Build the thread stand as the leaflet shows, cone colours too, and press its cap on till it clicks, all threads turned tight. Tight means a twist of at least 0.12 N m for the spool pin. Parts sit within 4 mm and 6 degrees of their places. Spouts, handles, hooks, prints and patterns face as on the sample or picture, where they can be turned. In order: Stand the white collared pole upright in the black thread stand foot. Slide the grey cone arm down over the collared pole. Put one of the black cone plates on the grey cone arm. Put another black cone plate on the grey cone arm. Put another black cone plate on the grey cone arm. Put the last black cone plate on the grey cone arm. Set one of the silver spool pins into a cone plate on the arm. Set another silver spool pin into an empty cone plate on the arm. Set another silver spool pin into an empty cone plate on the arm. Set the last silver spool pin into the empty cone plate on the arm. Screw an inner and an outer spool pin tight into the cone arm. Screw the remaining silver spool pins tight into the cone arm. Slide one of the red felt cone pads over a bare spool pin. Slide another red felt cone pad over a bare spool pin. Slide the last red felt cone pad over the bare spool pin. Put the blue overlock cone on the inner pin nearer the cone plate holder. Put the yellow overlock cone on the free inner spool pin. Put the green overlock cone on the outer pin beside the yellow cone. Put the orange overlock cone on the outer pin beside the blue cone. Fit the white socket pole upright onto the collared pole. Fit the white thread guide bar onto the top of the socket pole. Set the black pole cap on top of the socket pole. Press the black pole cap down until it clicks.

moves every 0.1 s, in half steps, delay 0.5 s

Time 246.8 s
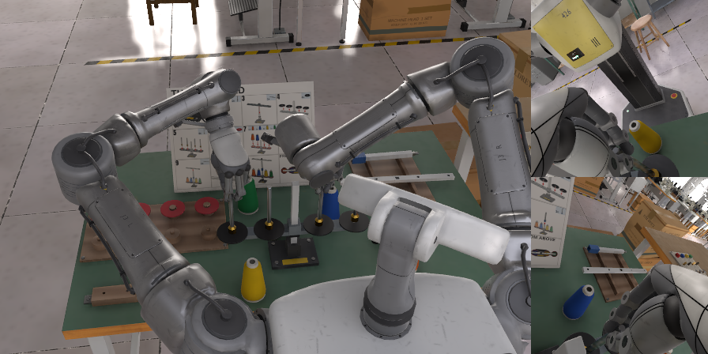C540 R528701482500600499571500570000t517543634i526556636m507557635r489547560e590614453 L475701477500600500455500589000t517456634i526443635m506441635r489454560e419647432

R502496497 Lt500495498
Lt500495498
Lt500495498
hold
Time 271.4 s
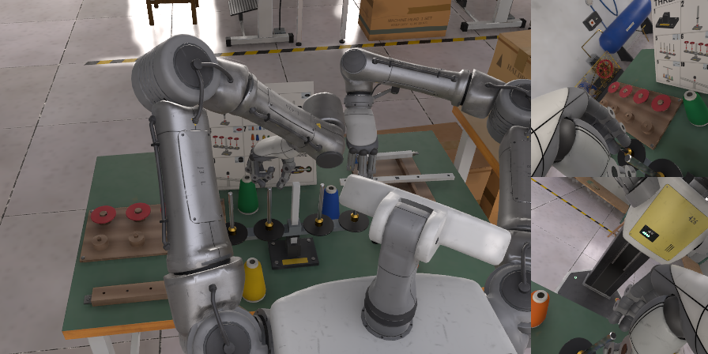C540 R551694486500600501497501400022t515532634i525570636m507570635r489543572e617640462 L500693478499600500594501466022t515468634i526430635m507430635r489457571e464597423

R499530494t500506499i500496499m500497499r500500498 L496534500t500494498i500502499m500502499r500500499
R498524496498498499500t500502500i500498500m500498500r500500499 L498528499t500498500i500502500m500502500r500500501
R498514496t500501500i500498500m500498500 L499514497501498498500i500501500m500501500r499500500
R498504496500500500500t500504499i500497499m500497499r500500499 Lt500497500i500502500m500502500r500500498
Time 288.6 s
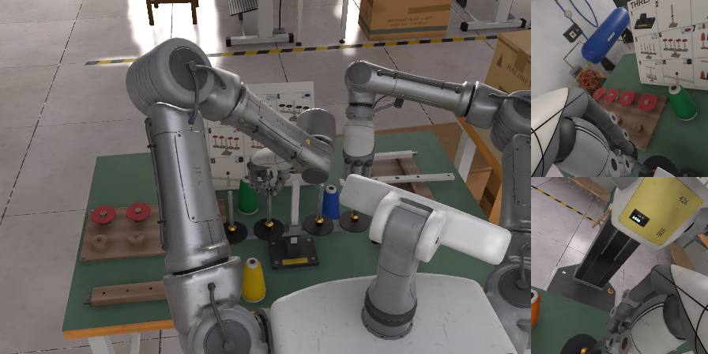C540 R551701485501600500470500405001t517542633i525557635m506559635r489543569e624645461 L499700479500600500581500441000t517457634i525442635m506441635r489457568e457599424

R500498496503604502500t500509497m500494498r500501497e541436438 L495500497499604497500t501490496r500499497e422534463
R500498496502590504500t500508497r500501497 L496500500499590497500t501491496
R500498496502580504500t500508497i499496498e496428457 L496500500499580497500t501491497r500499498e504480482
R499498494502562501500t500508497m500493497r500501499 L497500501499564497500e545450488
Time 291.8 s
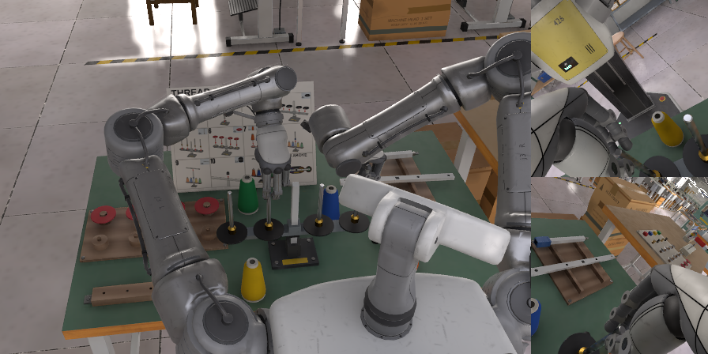C540 R550701484501600499581500559003t517540634i526557635m507561636r488547560e606610449 L498700479499600501469499595015t516464634i526434635m506434635r489456570e437641441

R506500499499390502500t500501501r500499506 L500498496502390497500
R507500497499390502500m500499500r500500504e596540463 L500498496504388498500e475424426
R506498499501402503500t500501500 L500498496503402499500
R503496499501436506500 L501496494502438497500
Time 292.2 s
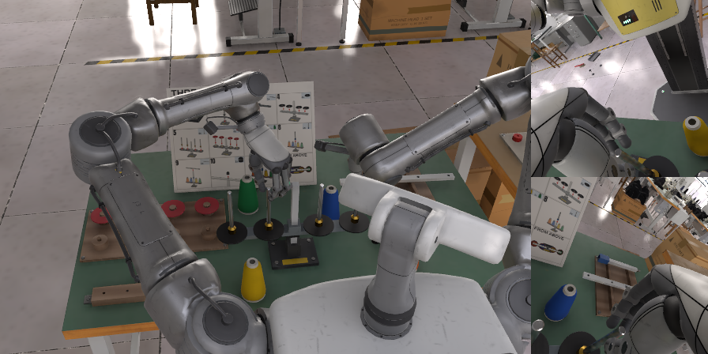C540 R550701484501600499518501598017t516533634i526566635m507567636r489544564e627615446 L497701479498600500412498548017t516466634i526433635m506432635r489457571e422635430

R502498501500466504500r500500501 L500498496502466497500
R499498502499478502500 L498500499503478499500e523462489
R500498500500480500500e494486494 L499500497502478501500
R501498498500478500500 L502498497502478501500
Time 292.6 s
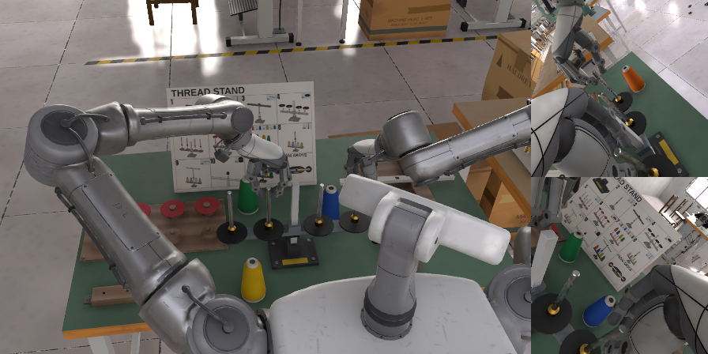C540 R551701483502600500443501582017t516534635i526567635m507567636r489543570e647623439 L497700478498600499404498472017t516466634i526433635m506433635r489457571e417619415

R500496496500478500500 L502498497502480501500
R501498498500480500500 L499498497502480501500
R500498500499480502500e491490499 L498498499502478501500e557450491
R500498500500478500500 L499496502502476501500e546462493
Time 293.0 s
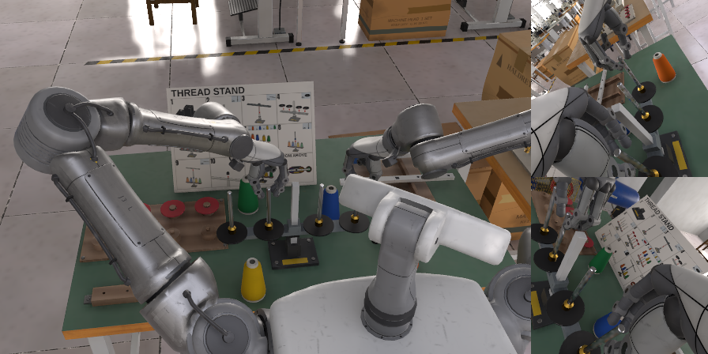C540 R551701484501600500427501568017t516534634i526567635m507567636r489543571e649622437 L497701478499600500413499451017t516466634i526433635m506433635r489457571e421610410

R499498497500474500500 L501500494500474500500
R498500499500462500500e500514512 L502504489498462499500
R497500501500448500500e509544524 L498500496501448498500e418580515
R497498501500442500500e514570534 L499496502504440498500
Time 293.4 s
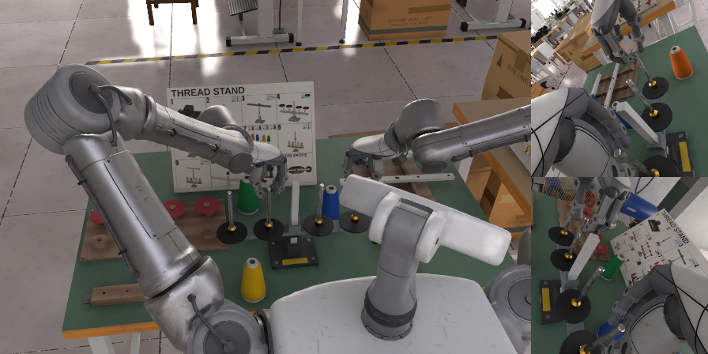C540 R551701484500600499417501556017t516534634i526567635m507567636r489543571e648620436 L497700478499600500421499438017t516466634i526433635m506433635r489457571e432599408

R501498498498430499500e508594547 L502496501503428499500
R506498499498408499500 L506496499501410498500
R504500498497394501500 L507498497501396498500e573476545
R498498499497390501500 L504500498502392501500
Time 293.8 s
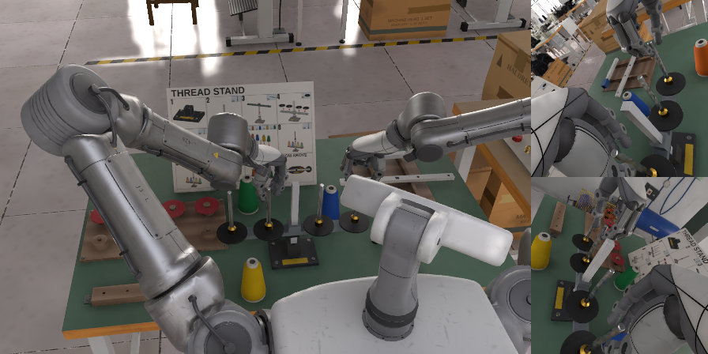C540 R551701484501600500405501530017t516534634i526567635m507567636r489543571e648623438 L498701477498600499442498419017t516466634i526433635m506433635r489457571e423606408

R497498501498390499500 L501500498501392503500e624456546
R497500501498388499500 L501498498501390503500
R498500499499390497500e399528553 L502498497501390503500e629476535
R497500498499390497500e398508540 L502498497499390502500
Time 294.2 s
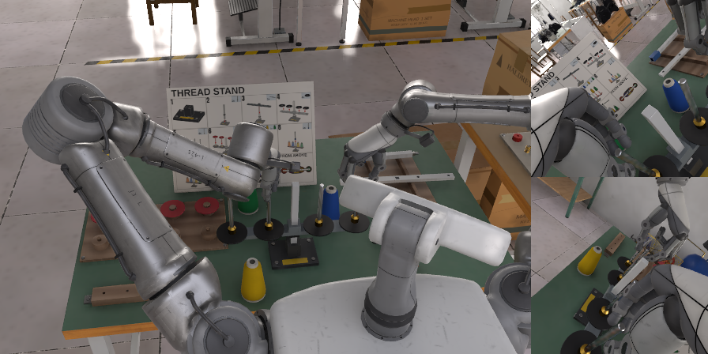C540 R551701485500600500405501467017t516534634i526567635m507567636r489543571e646640448 L498700478500600500503500400017t516466634i526433635m506433635r489457571e429607414

R497498498499414497500 L502498497499414502500
R497498498500458496500 L503498495499458502500
hold
hold
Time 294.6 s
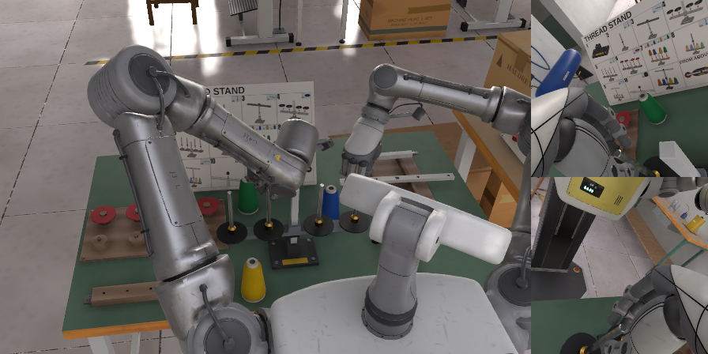C540 R551701485499600500459499409017t516534634i526567635m507567636r489543571e628648460 L498700478500600501574501433017t516466634i526433635m506433635r489457571e453600423

L499498497500500500500
R500498500t500503500i500497500m500496500 L497500501500502500500t501496500i500502500m500503500
R499498502503504499500t501504500i500495500m500494500 L496500502500504500500t501495500i500504500m500504500
R499498502503508499500i500495500 L497500501499506497500t501495500m500504500
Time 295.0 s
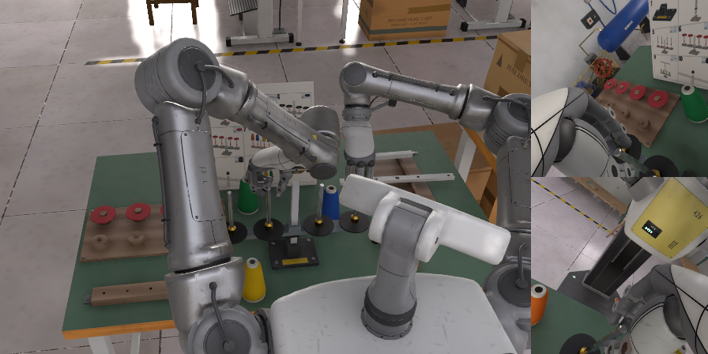C540 R550701485500600499497499400017t516534634i526567635m507567636r489543571e619649464 L499700478499600500594501467017t516466634i526433635m506433635r489457571e464599426

R500496500500508500500t501504500i500495500m500499499 L498500499499506497500t501496500i500504500m500505500
R499498497500506500500i500495500 L499498497500508500500t501496500i500504500m500504500
R499498497500506500500t501503501i500495500 L499498497500508500500t501496500i500504500m500505500
R499498497500508500500t501504500i500495500 L499498497500506500500t500501500i500504500m500505500
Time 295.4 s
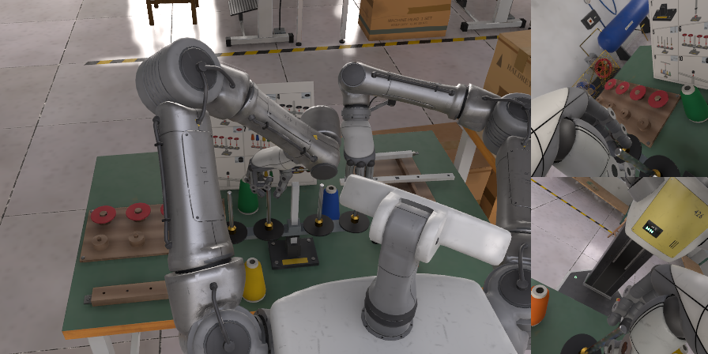C540 R550701485501600500496500400012t516536634i526565635m507564636r489543571e619648464 L498700479499600500594501465012t516463634i526435635m506435635r489457571e464599426

R499498497500508500500t501505500 L498500499500506500500i500505500m500499500
R499498497500508500500t500502499i499499499 L498500499500508500500i500505500
R499498497502508501500t500506498i499497498m499498499r500500498 L501498498500508500500t501495499i499501500m500503499
R499500497502532501500t501507497m499497499r500500497e524496491 L499498497500532500500t501490497i498501498m500506498r500499498
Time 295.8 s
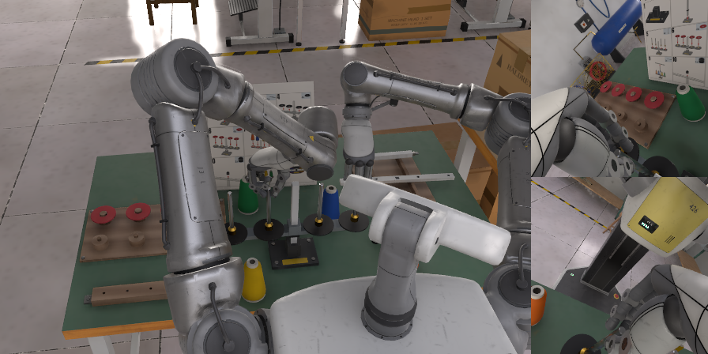C540 R551701485501600500491500400004t517540634i526558636m507563635r489543571e620648464 L498700479500600500592500460004t517459635i526440635m507440636r489457571e462599425

R502500497500576500500t500507498i499496499m500496499r500500497 L498498496501578498500t501494499i499499499m500505499r500500497
R502498497500608500500t500506498r500500497e586478459 L498498496501608498500t500494499i500501499m500505498r500500497e390516472
R500496496502618501500t500506498r500500497 L497500493501616498500t500494498i500503499r500500497
R500498496502618501500t500508497m500496498r500500497e588460437 L497500493501618498500t501492497i499503499m500505498r500500497e369546461
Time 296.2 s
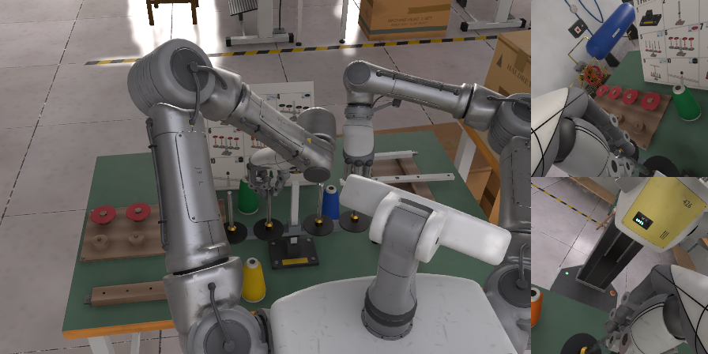C540 R550701485500600500485500401001t517542634i526556635m507563635r489544571e621648463 L498701479500600500590500455002t517460634i526444636m507439636r489457571e461600425

R500498496502618501500t500509497i499497499m499495498r500501497 L496500495499620497500t501491497m500505497r500500497
R500498496503610502500t500509497r500501497 L495500497499610497500t501490497i499503499m500506497r500499497e406542458
R500498496502592504500t500509497i499496498r500501497 L496498500501592498500t501490496i499504498r500499497
R500498496502582504500t500509497m500495498r500501497e510438457 L497500501501582498500t501490496r500499497
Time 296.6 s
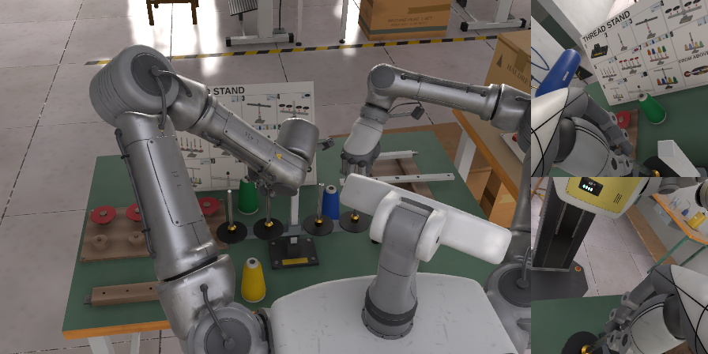C540 R551701485502600500425502434000t517544634i526555635m507562635r489544567e637643455 L498700479499600500540500408000t517458634i526442635m507441636r489456567e441602419

R499498497503568502500t500508498 L497500501499570497500t501490496e517472484
R499496494502550501500t500509497r500501499 L498500499499552497500t501490497r500499498e555444491
R500498496502536501500 L498496503500536500500e559448499
R499500497502532501500e497492498 L500496504502530501500e515494507
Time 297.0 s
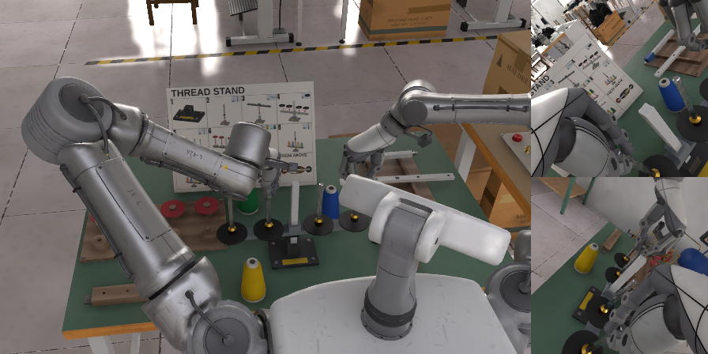C540 R551701485502600500400502508000t518545634i525554635m506562635r489545563e650632442 L498701478499600500462499407000t517457634i525442635m507441635r489456563e422609411

R499498497502532501500e494490499 L500498500500530500500
R496496495502532501500 L499500494500532500500t501491497i499503499r499499500
R497498498500532500500 L499500494500534500500t501490497
R499498497500538500500 L499498497499540502500t500493498i499502500m499504498
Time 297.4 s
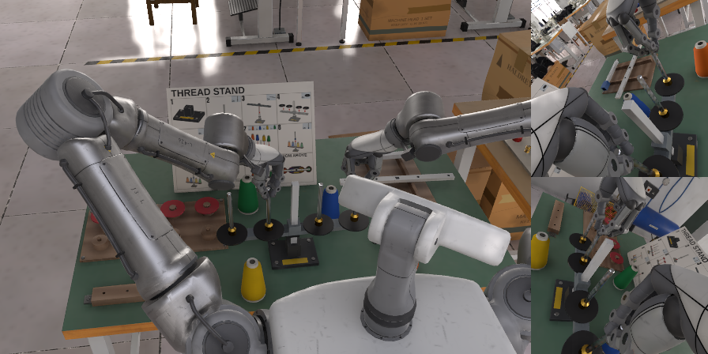C540 R551701484501600500412501547000t518546633i525553634m506562635r489546561e650624437 L497701479500600500428500431000t517458634i525442634m507441635r489455561e429601408

R499500497500560500500 L500500500499560502500t501492498m499505498
R498498496500584500500e457492528 L500498500498582499500t501493498
R497498498500600500500 L498500499498600499500t501491497i500504499
R496498500502610501500e399462541 L500500500498612499500t501490496i499504498
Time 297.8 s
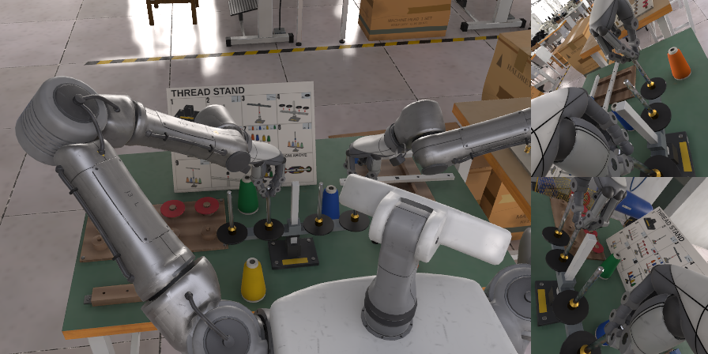C540 R551701484500600500425500566000t518546633i525553634m506562635r489546561e649623437 L497701479500600501414500449000t517458634i525442635m507442635r489454560e420611411

R498498499501616498500 L502500501497618501500t501490496i499505498m500506497
R499496497501620498500t500507497i499497499r500501499e366458535 L503500499497620501500t501490497e580550587
R499496497501620498500t500507497 L503500499499618502500t501491497
R501496498501618498500t500507497e378478519 L503498499501618503500t500491497e596522566
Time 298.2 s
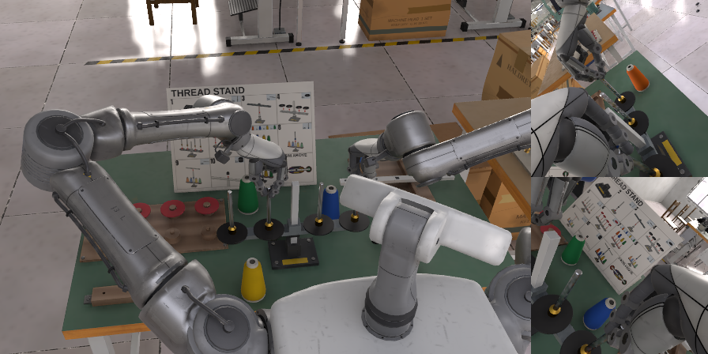C540 R551701484500600500473500596000t518547633i525553634m506562635r489546561e641622442 L497701479499600501400499504000t517457634i525441635m506442636r488454560e414631421

R502496497499588497500t500508497 L502498501500588504500e579502544
R502496497499542497500 L501498498500540504500
hold
L499498497501500503500
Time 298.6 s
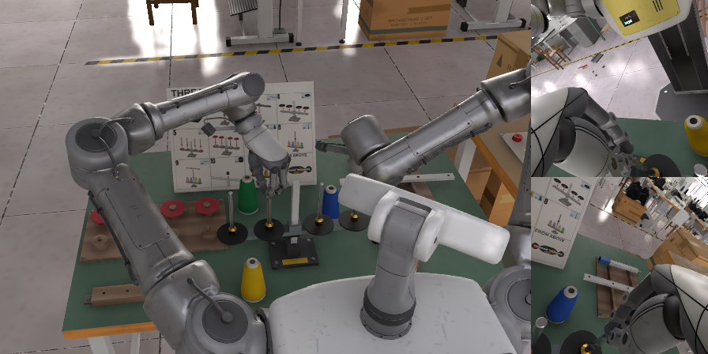C540 R550701484499600500557500582000t518546633i525553634m506561635r489547560e616613449 L497701479501600500439501579000t518455633i526441635m506442635r488454560e428642437

R504496498
Rt501509497 Lt500492497
R506496499500502500500t500506498i499500500m500498499r500499501 L499498497501502503500t500494498i499503499m500504498r501500501
R504496500499508502500t499499500i500506501m500502500r500498505 L500498496501508503500t499501500i500498500m501498499r501502505
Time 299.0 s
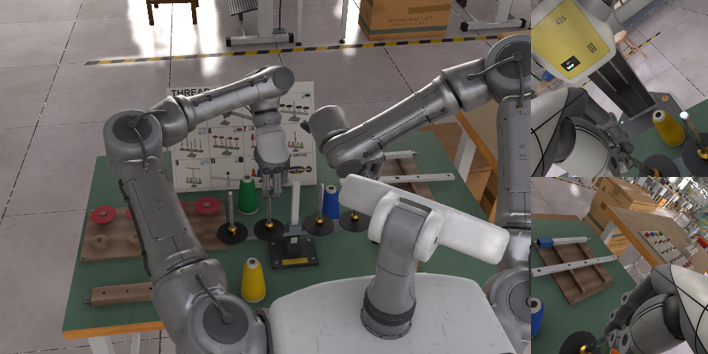C540 R549701484501600501585499553000t518545633i525552634m506560635r489547560e604612450 L498701479501600500475500597000t518455633i526442635m506442635r488454560e437642442

R504498500499504502500t498492501i502513502m501506501r500499507 L501498494502504501500t498509501i500493500m501493500r500501506
R506498499500490500500t498490501i501514502m501506501r500500508 L500498496502490501500t498510501i500492500m501492500r500503508
R504498498500458500500t498491500i500512500m501505500r500499506 L499498497502458501500t498510500i500493500m500492500r500501506
R501498498499420502500t499495500i499505500m500502500r500498504 L499500497502420501500t499505500i500497500m500497500r500501504e449486468
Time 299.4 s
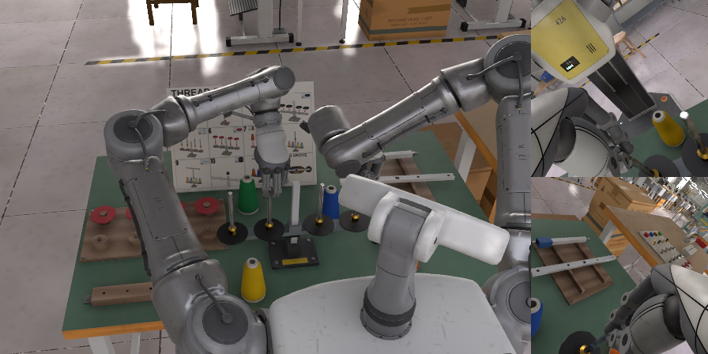C540 R549701484501600501585499553000t518545633i525552634m506560634r489547560e604612450 L498701479500600500476500597000t518455633i526441635m506442635r489453561e438642443

R502500497499398502500t500499500i500501500 L499500497502396501500t500501500r500500502
R503500495500390500500e612530482 L498498496500388500500e425472439
R503500495500388500500 L498498496501388498500
R503498495499390502500 L500496496504390498500e440452425
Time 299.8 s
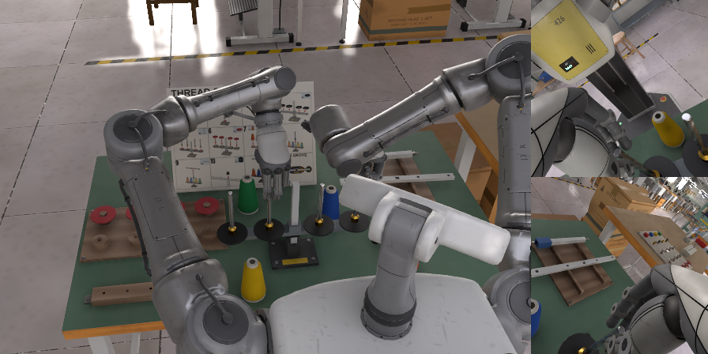C540 R550701485501600501579499562015t516535634i526566635m507567635r489545569e607612450 L498701479499600500466500594015t516465634i526433635m507433635r489457569e436642441

R505498496499390502500 L500498496504390498500
R506500499499392502500e588532460 L500498496503392499500e482422430
R504498500501412503500 L500498496501412498500
R503496502500444504500 L500496496502444497500
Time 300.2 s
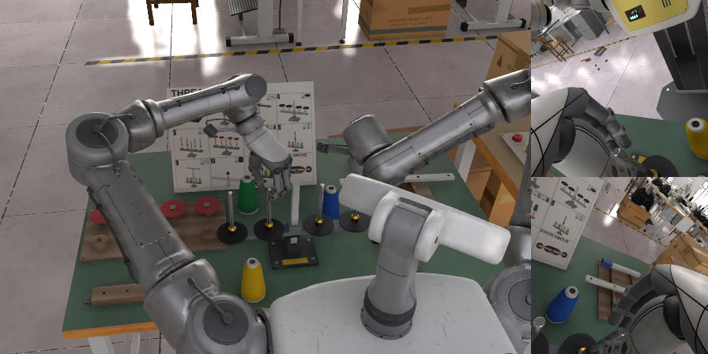C540 R550701484502600500512499599017t516534634i526567635m507567635r489543571e629617446 L497701479498600500409498542017t516466634i526432635m507433635r489457571e421636429

R502498501501466503500 L499498497504466498500e522452480
R498498499499474502500 L501498498503474499500
R499498497499476502500e494484494 L502498497503476499500
R501498498500476500500 L502498497502476501500
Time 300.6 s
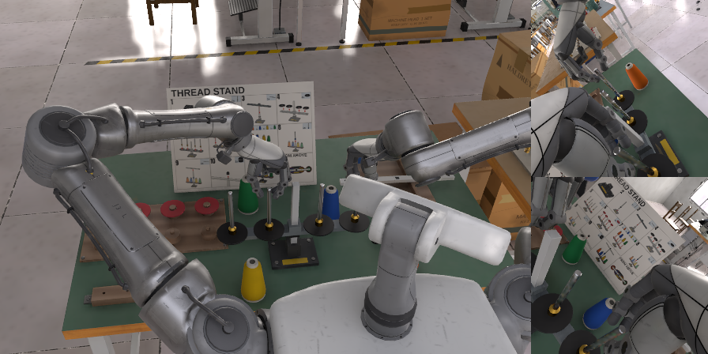C540 R551701484502600501442501581017t516534634i526567635m507567635r489543571e647623439 L497701478498600499405498469017t516466634i526432635m507433635r489457571e416620415

R501498498500476500500 L500498496502476501500
R501498498500476500500 L500498500502474501500e563442489
R501498498500474500500 L500498500500474500500
R500498500500464500500 L501500494498466499500e476520501
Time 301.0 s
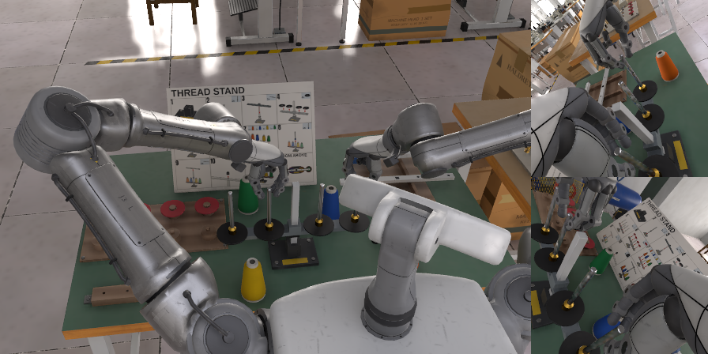C540 R551701485500600500425500566017t516534634i526567635m507567635r489543571e649622437 L498701478499600500414499449017t516466634i526432635m507433635r489457571e421610410

R499498502500450500500e500526519 L501502491500450500500e414578513
R494498501499440497500e512564533 L494498499503438499500e427580519
R498500499499432497500e511592547 L499496502504430498500
R504500498498414499500e493598557 L504496500503414499500
